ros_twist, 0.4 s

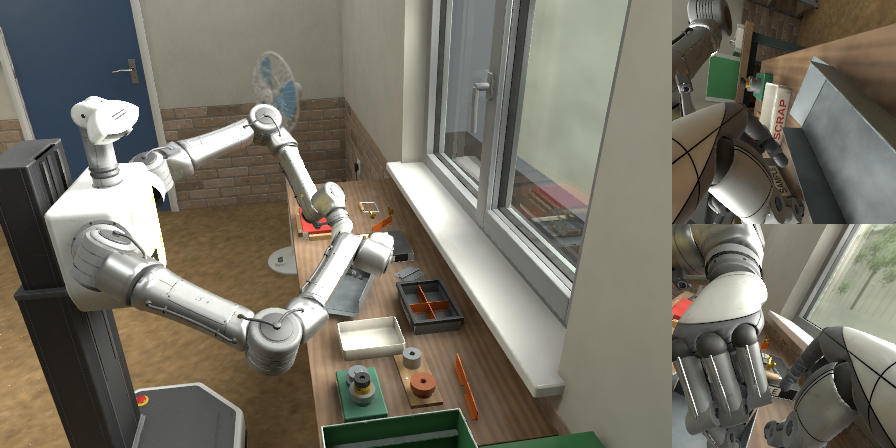R 702 45 95, 5 49 -87, 39 79 47, 22, tips 14 24 134, 16 79 136, 7 47 80, -11 43 71. L 662 43 69, 58 -24 -78, 34 94 -3, 23, tips 14 -23 134, 17 -78 135, 7 -47 80, -11 -44 71. Base. Camera 472 -1196 837, 9 89 -44, 99 -12 -4

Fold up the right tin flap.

right_twist: {linear: {x: -0.027, y: -0.079, z: 0.014}, angular: {x: 0.06, y: 0.02, z: -0.48}}
right_gripper: {position: 0.023}
right_thumb: {thumb_x: 0.000, thumb_y: 0.000, thumb_z: 0.000}
right_index: {index_x: 0.000, index_y: 0.000, index_z: 0.000}
right_middle: {middle_x: 0.000, middle_y: 0.000, middle_z: 0.000}
right_ring: {ring_x: 0.000, ring_y: 0.000, ring_z: 0.000}
left_twist: {linear: {x: -0.041, y: 0.004, z: 0.017}, angular: {x: -0.19, y: 0.47, z: 0.43}}
left_gripper: {position: 0.023}
left_thumb: {thumb_x: 0.000, thumb_y: 0.000, thumb_z: 0.000}
left_index: {index_x: 0.000, index_y: 0.000, index_z: 0.000}
left_middle: {middle_x: 0.000, middle_y: 0.000, middle_z: 0.000}
left_ring: {ring_x: 0.000, ring_y: 0.000, ring_z: 0.000}
cmd_vel: {linear: {x: 0.000, y: 0.000}, angular: {z: 0.000}}
